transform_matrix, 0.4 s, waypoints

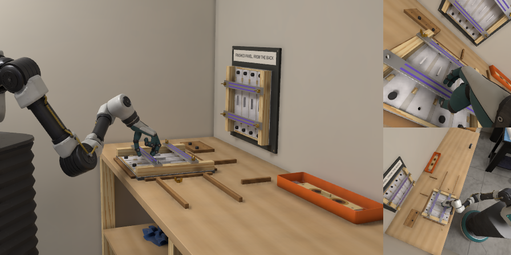R 453 -425 57, -1 1 -100, 62 -78 -1, 36, tips 15 21 124, 24 72 125, 7 72 125, -10 40 62, -22 39 55. Base. Camera -1306 -1205 509, 93 31 -18, 32 -95 1
matrix: 0.785 0.620 -0.005 0.453 0.620 -0.785 0.008 -0.425 0.001 -0.009 -1.000 0.057; gripper: 0.036; thumb: 0.015 0.021 0.124; index: 0.024 0.072 0.125; middle: 0.007 0.072 0.125; ring: -0.010 0.040 0.062; little: -0.022 0.039 0.055
base: 0.000 0.000 0.000

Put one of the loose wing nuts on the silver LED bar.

matrix: 0.785 0.620 -0.005 0.459 0.620 -0.785 0.008 -0.418 0.000 -0.009 -1.000 0.078; gripper: 0.035; ring: -0.010 0.040 0.065; little: -0.021 0.039 0.058
